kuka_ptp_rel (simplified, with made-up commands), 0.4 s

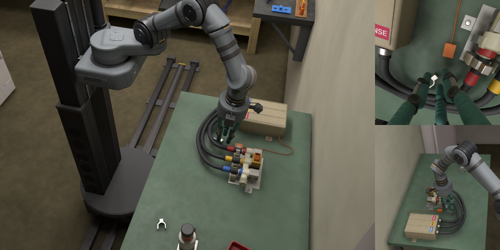R joints -16 46 44 96 -14 53 75, 531 -143 39, -9 5 -99, 87 -49 -10, 26. Torso joints 792. Camera 599 -1027 1035, -16 66 -73, 97 24 2

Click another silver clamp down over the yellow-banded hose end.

PTP_REL {A1 -0.45, A2 0.55, A3 2.15, A4 0.29, A5 0.80, A6 -2.90, A7 0.53}
GRIP(24.0)
